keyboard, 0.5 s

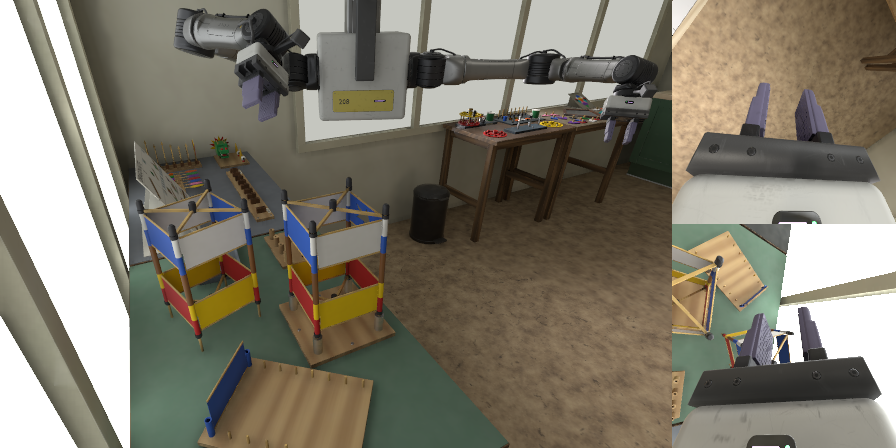R -139 142 701, 0 62 -78, -49 -68 -54, 32. L 752 291 989, -21 89 -41, -89 0 45, 32. Camera 676, 0 48 87, 100 1 0

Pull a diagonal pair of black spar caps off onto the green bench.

R> d7 f47 w15 i14 e13 l8 L> a106 r2 s52 q2
